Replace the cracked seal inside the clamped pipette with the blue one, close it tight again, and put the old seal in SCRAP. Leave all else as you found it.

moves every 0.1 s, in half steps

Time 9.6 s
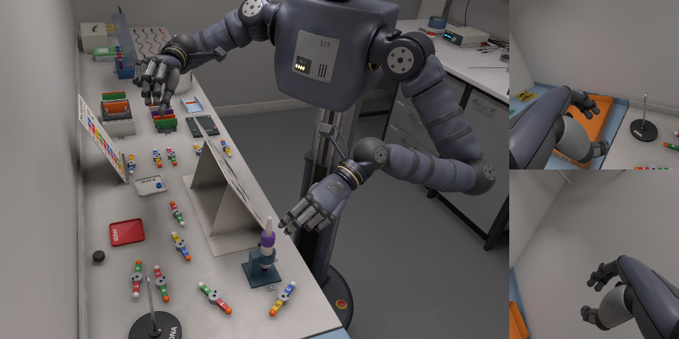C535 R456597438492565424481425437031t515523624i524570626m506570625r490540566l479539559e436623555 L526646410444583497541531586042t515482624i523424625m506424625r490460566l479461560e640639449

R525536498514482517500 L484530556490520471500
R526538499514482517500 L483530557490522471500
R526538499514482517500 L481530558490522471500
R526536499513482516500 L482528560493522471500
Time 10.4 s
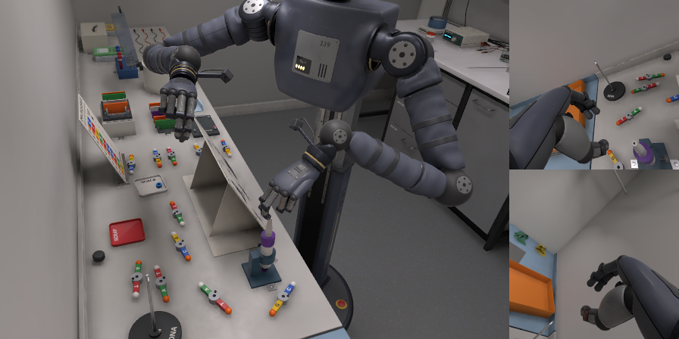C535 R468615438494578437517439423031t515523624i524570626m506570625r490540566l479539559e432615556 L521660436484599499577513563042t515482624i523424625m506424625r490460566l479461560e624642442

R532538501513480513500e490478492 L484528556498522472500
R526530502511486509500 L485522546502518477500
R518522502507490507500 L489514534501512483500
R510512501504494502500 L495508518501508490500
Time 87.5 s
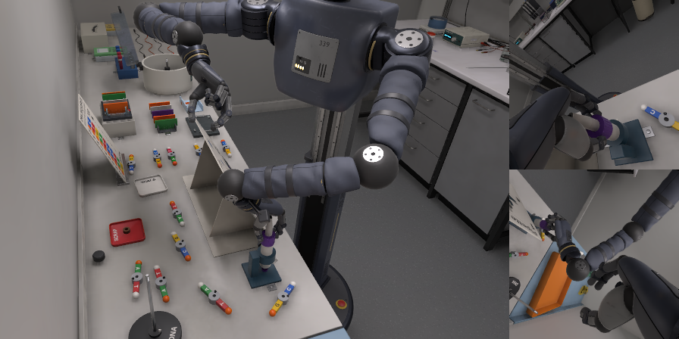C535 R477616460476558422597519485037t515520624i524572626m506573625r490540566l478539560e426589567 L519691445500600501411500454028t514475624i524432626m507432625r489457556l478458551e569618423

L502496499497608499500
L502496499498608501500
L502496499500580500500
L502496499502536499500
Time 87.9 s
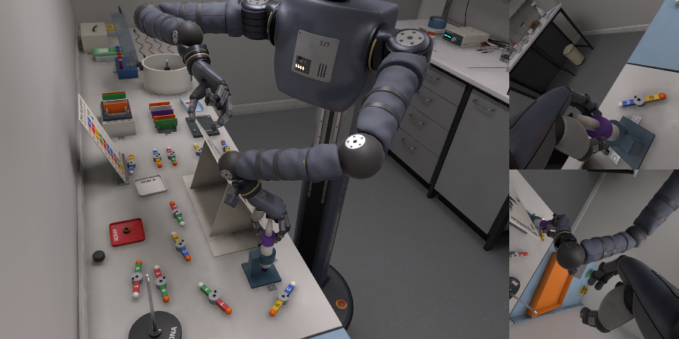C535 R477616460476558422597519485037t515520624i524572626m506573625r490540566l478539560e426589567 L520691445500600500402500519028t514475624i525432626m507432625r489457556l478458551e561613425

L499496498500508500500
hold
L500500500500500500500
Lt506467488
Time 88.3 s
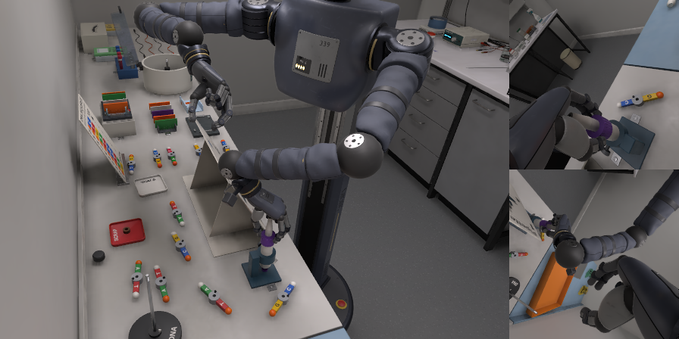C535 R477616460476558422597519485037t515520624i524572626m506573625r490540566l478539560e426589567 L520691445501600500402501521028t514475624i525432626m507432625r489457556l478458551e560613425

hold
hold
hold
L500500500500500500500
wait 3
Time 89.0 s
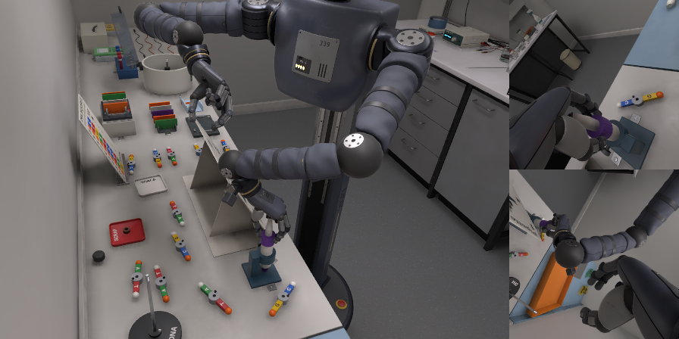C535 R477616460476558422597519485037t515520624i524572626m506573625r490540566l478539560e426589567 L520691445501600500402501522028t514475624i525432626m507432625r489457556l478458551e560613425

L501498497501494502500t504478494i498512497m499511497
L501498497501490502500t501495499i499503499m500503499e499488496
L499498498500484500500t500501500i500499500m500499500e492480496
L500498500500470500500t500502500i500497500m500497500
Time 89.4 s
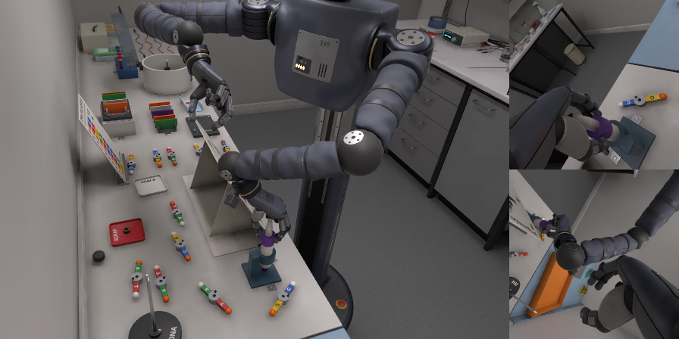C535 R477616460476558422597519485037t515520624i524572626m506573625r490540566l478539560e426589567 L520691445500600500401500512032t513478624i525431626m507430626r489457556l478458551e559611424

L500500500500438500500t501503500i500496500m500497500
L500500500500408500500t501505500i500495500m500496500r500500501l500500501
L500500500500394500500t501503500m500496500r500502503l501502503e543520488
L502500499500390500500t501501500i499498500m499498500r501503504l500501503
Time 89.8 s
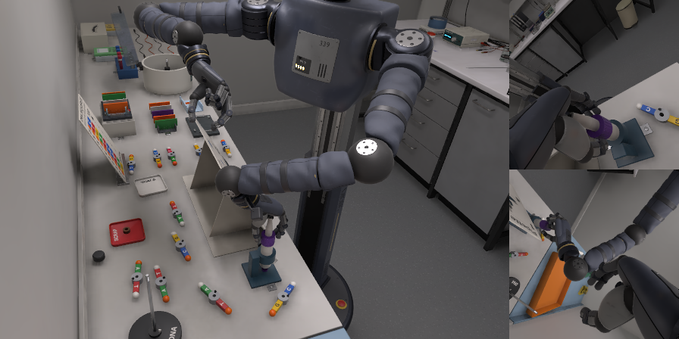C535 R477616460476558422597519485037t515520624i524572626m506573625r490540566l478539560e426589567 L519691445500600500415500447041t514482624i525426626m507426626r490458558l478459553e565615423

L503500501500390500500i499500500r500501505l501502505
L503500501501390502500r500501503l500501503
L501500502501392502500t500499500r500500502
L500500500500392500500r500500502l500500502
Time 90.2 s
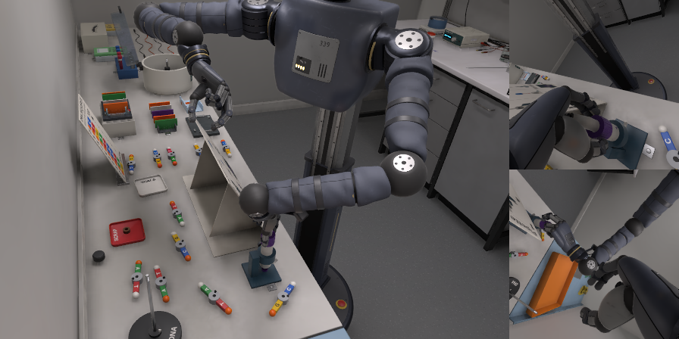C535 R477616460476558422597519485037t515520624i524572626m506573625r490540566l478539560e426589567 L519691445501600500481500402040t515481624i524426626m506426626r490460562l478461556e582619419

L500500500500392500500r500500502l501500502
L501500502498392501500r500500502e603502496
L501500502498392501500r500500502l501500502
L501500502499396503500r500500502
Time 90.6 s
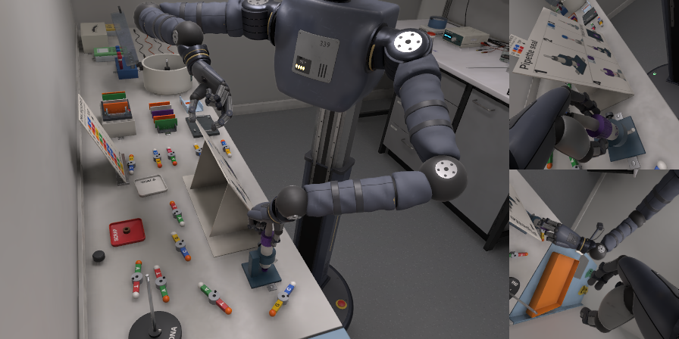C535 R477616460476558422597519485037t515520624i524572626m506573625r490540566l478539560e426589567 L520691445501600500558499419039t515480624i524426626m506426626r490460565l479461559e603621419

L501500502499402503500
L501500504499410503500e567524528
L500500507501412502500e561560553
L499500506500410500500e553580573
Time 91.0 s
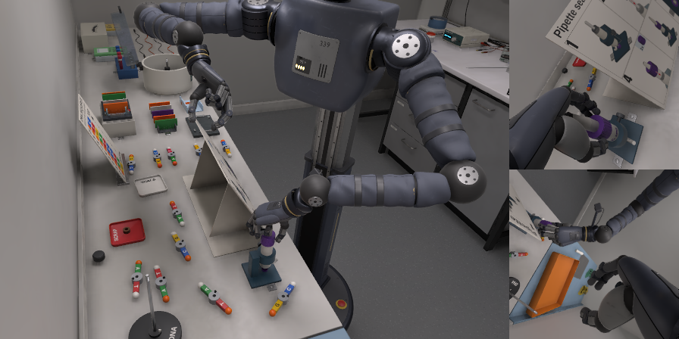C535 R477616460476558422597519485037t515520624i524572626m506573625r490540566l478539560e426589567 L520691445501600501596500474039t515480624i524426626m506426626r490460566l479461560e618626425

L501500502497408499500
L500498500497402499500e517578580
L497498499498394501500
L497500499498390501500
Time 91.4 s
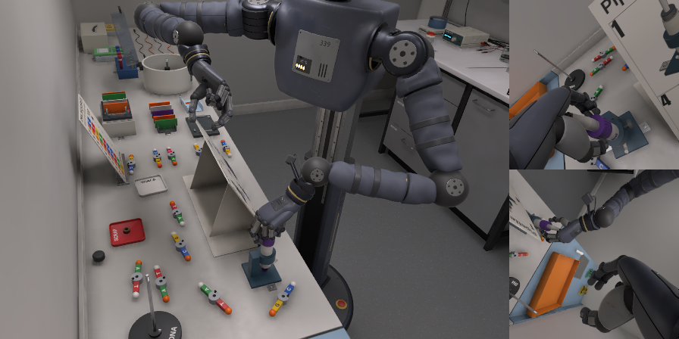C535 R477616460476558422597519485037t515520624i524572626m506573625r490540566l478539560e426589567 L520691445500600501589500546039t515480624i524426626m506426626r490460566l479461560e622643442

L498500501497388499500
L499500503497388499500e424574596
L499500503499390498500
L498498501499390498500
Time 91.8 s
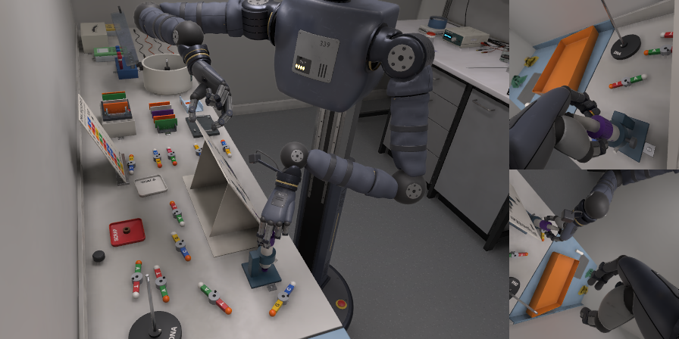C535 R477616460476558422597519485037t515520624i524572626m506573625r490540566l478539560e426589567 L520691445499600501526500596039t515480624i524426626m506426626r490460566l479461560e609659462

L498498504498398497500e398530577
L499498506499436496500
L498498504501476497500
hold
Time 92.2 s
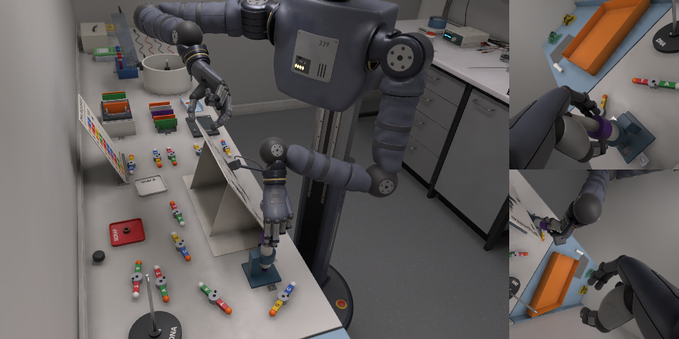C535 R477616460476558422597519485037t515520624i524572626m506573625r490540566l478539560e426589567 L519691445500600500487500599039t515480624i524426626m506426626r490460566l479461560e595663473

hold
L500500500500502500500t500496500i500505500m500505500
L500500500500506500500t500492500i500509500m500509500
L498500501500516500500t501489498i499506499m500506498r500500499l500500499
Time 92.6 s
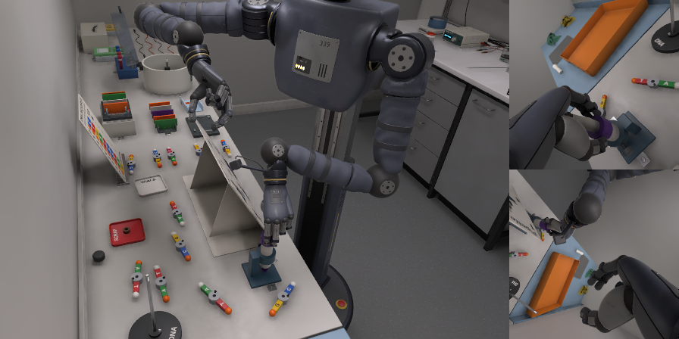C535 R477616460476558422597519485037t515520624i524572626m506573625r490540566l478539560e426589567 L520691445500600500490500600031t515477625i524431626m506431626r490460566l479461560e595663473

L500500500500528500500t502475493i499511497m500511496r500500497l500500497
L500500500500560500500t504462484i498518493m499517491
L500500500500592500500t504460483i498520493m499519492r500500497e586470426
L501498497500608500500t505459482i497522493m500521491r500500497l501499498
